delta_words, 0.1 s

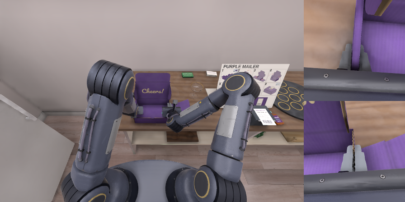R 117 658 480, 0 47 88, 100 0 0, 2. L -108 690 452, 0 86 51, 100 0 0, 9. Base. Head 0 52. Camera 1512, 0 79 62, 100 0 0

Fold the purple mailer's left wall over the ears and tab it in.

R down 5 tipaway 0 close 2 L down 16 tipaway 1 close 2 B500500500 E500500
